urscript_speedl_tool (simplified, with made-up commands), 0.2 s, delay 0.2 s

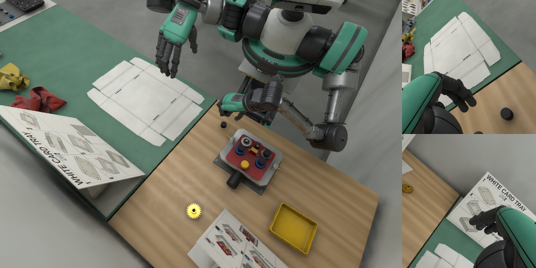R -39 407 464, 0 100 0, -54 0 -84, 96, tips 15 -12 123, 21 106 124, 4 106 125, -13 107 122, -28 104 102. L 129 625 435, 0 100 0, 81 0 -59, 36, tips 15 -22 124, 24 -72 125, 6 -72 125, -10 -40 66, -21 -39 59. Base. Camera 766, 2 87 49, 100 -3 0

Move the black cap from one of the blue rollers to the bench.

right: speedl(in_tool([0.000, 0.000, 0.000, 0.00, 0.00, 0.00]), a=5)
right: rq_move(0)
right: set_thumb([0.000, 0.000, 0.000])
right: set_index([0.000, 0.000, 0.000])
right: set_middle([0.000, 0.000, 0.000])
right: set_ring([0.000, 0.000, 0.000])
right: set_little([0.000, 0.000, 0.000])
left: speedl(in_tool([-0.133, 0.177, 0.004, 0.00, 0.00, 0.00]), a=5)
left: rq_move(160)
left: set_thumb([0.000, 0.000, 0.000])
left: set_index([0.000, 0.000, 0.000])
left: set_middle([0.000, 0.000, 0.000])
left: set_ring([0.000, 0.000, 0.000])
left: set_little([0.000, 0.000, 0.000])
set_base([0.000, 0.000, 0.00])
